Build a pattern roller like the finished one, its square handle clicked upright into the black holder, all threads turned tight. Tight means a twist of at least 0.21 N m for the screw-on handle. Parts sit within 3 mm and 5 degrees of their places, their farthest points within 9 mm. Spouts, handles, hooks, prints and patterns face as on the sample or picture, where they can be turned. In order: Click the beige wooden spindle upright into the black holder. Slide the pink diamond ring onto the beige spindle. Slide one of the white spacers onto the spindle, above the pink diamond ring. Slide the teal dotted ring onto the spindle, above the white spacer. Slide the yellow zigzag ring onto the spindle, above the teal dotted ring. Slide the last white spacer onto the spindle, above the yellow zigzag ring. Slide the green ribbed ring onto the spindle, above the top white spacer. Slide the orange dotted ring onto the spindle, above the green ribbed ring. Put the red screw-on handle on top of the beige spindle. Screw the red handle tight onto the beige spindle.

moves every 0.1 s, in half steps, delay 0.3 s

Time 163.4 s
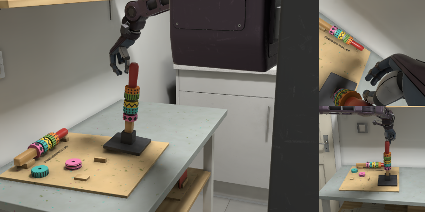C517 R468568569518598490416521550015t511528603i520556605m506556605r492534555l482533549e532502524

R506500497502548500500t499475506i501504501r500500501
R506500495502554500500t500480503
R504498496502556500500t500484502
R504500496502554500500t498488501
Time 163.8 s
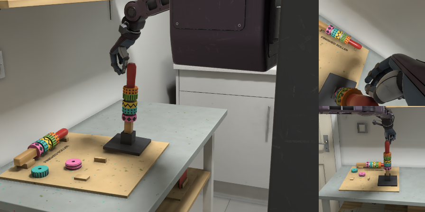C517 R468568569517598487422521558005t513534603i520552605m505552605r492534555l482533550e532501524

R506500499502556500500t496493500
R508500499502554502500t495497500e488490499
R506498499500554502500t496504499
R504498496500556500500t500512498i499497499m500496498
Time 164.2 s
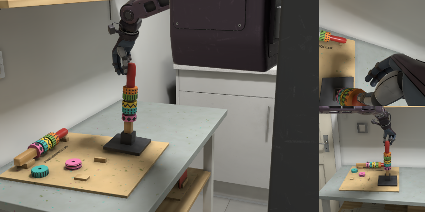C517 R468569568511598482449521584023t517518606i520554605m505554605r492534555l482533550e531500524

R500498496500544500500t502521496i499493498m500492497r500500498l500500498
R500498496500524500500t504528492i498488496m499488495
Rt507535487i497484494m499484493r500500497l501500498
Rt508533488l501500498
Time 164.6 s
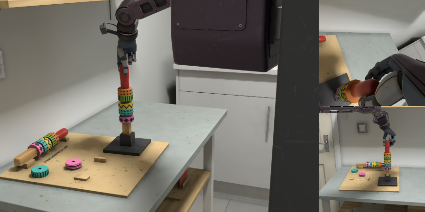C517 R469569569503598480484521597027t511516605i520555605m505556606r492534555l482533550e528498524

Rt508531489i498486495r500500498
Rt508530490m499485494r500500498l500500498
Rt508527491i498488496m499487495r500500498l500500498
R500498498500510500500t508524493i497490497m500489496r500500498
R502498498500530500500t508521494i497491497m500490496r500500498l500500498
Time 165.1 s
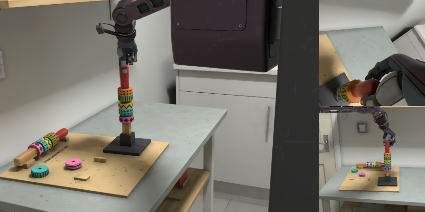C517 R469569568501598480494520598024t509518605i521554605m505556606r492534552l483533547e527499524

R502498498500544500500t508520495i498491498r500501498
R502498498500550500500l500501498
R500498496500552500500t511520495r500501499
R500498496498552500500t513520496i498492498
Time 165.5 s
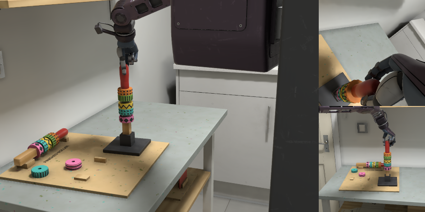C517 R469569569498598480506520598024t508518605i520554605m506556606r492534549l482533544e526499523

R500498496498542498500t514518496m499491497r500501499l500501500
Ri498493497m500493497
R496498498500508500500t513516497m500495498
Rt512514498i498493498r499501499
